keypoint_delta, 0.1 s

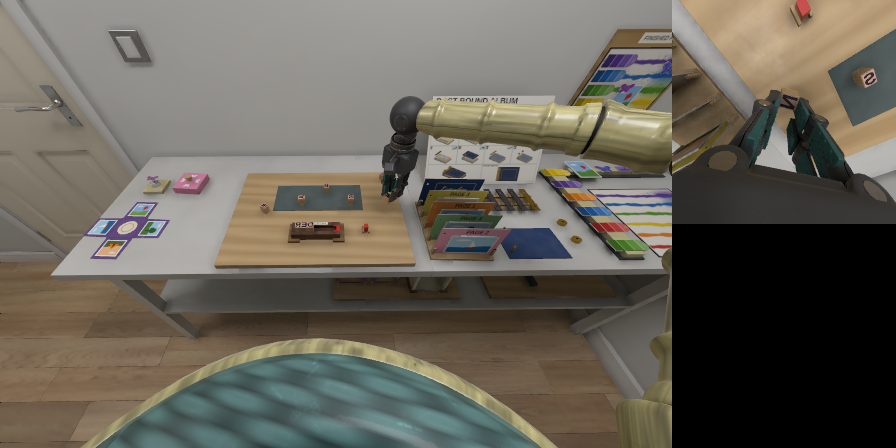R 174 497 586, 1 100 0, -65 0 76, 21. Camera 602, 0 74 67, 100 0 0

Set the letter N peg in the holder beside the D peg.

R457496480485501514517500486
